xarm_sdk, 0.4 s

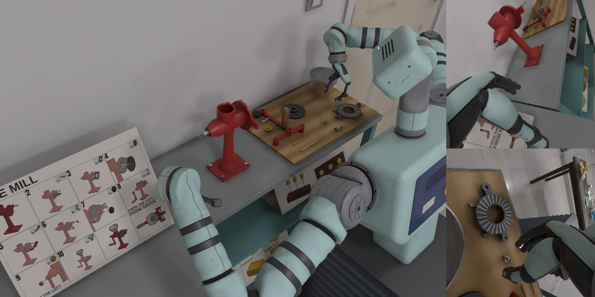R 486 -287 926, 19 38 -91, -95 -17 -27, 38, tips 12 14 105, 18 64 105, 3 65 105. L 336 445 984, 0 0 -100, -77 64 0, 81, tips 13 10 103, 18 -89 104, 3 -89 105. Base. Camera -236 818 1779, 58 -47 -67, -63 -77 0
right.set_servo_cartesian([486.3, -287.4, 926.2, -163.3, 18.9, -74.2])
right.set_gripper_position(404)
right.move_thumb(12.4, 13.8, 104.5)
right.move_index(18.0, 64.3, 105.4)
right.move_middle(3.2, 65.1, 105.1)
left.set_servo_cartesian([335.9, 445.2, 983.7, -179.8, -0.2, -129.9])
left.set_gripper_position(850)
left.move_thumb(12.7, 10.3, 103.3)
left.move_index(17.8, -89.0, 104.3)
left.move_middle(3.5, -89.5, 105.3)
base.move(0.0, 0.0, 0.0)

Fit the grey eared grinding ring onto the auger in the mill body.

right.set_servo_cartesian([479.1, -339.9, 905.2, -174.2, 8.3, -84.9])
right.set_gripper_position(407)
right.move_thumb(13.0, 14.4, 104.4)
right.move_index(18.0, 65.0, 105.1)
right.move_middle(3.3, 65.3, 105.2)
left.set_servo_cartesian([335.9, 445.3, 983.7, -179.8, -0.2, -129.9])
base.move(-0.1, 0.2, 0.0)
